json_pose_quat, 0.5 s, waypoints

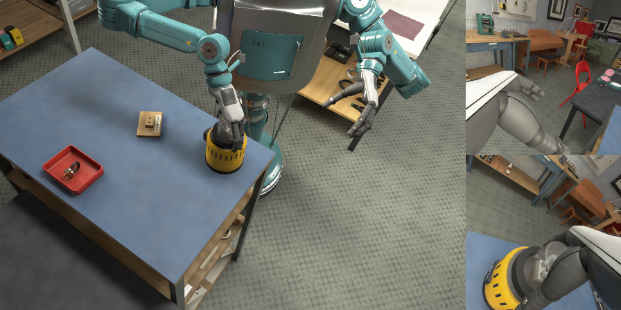R 501 -127 131, -2 -2 -100, 89 46 -3, 96, tips 15 -12 123, 21 106 124, 4 106 126. L 500 151 216, 38 -67 -64, -87 -50 0, 90, tips 15 6 124, 21 -99 126, 4 -99 126. Base. Camera 1117 -178 851, -60 7 -80, -2 99 10
{"right": {"position": [0.501, -0.127, 0.131], "rotation": [0.002, -0.519, -0.854, 0.015], "gripper": 0.096, "thumb": [0.015, -0.012, 0.123], "index": [0.021, 0.106, 0.124], "middle": [0.004, 0.106, 0.126]}, "left": {"position": [0.500, 0.151, 0.216], "rotation": [0.213, 0.784, -0.452, 0.368], "gripper": 0.090, "thumb": [0.015, 0.006, 0.124], "index": [0.021, -0.099, 0.126], "middle": [0.004, -0.099, 0.126]}, "base": [0.000, 0.000, 0.000]}

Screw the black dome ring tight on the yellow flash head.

{"right": {"position": [0.502, -0.129, 0.131], "rotation": [-0.001, -0.072, -0.997, 0.015], "thumb": [0.015, -0.013, 0.123], "index": [0.021, 0.105, 0.124]}, "left": {"position": [0.500, 0.152, 0.216], "thumb": [0.015, 0.005, 0.124], "middle": [0.005, -0.100, 0.126]}}
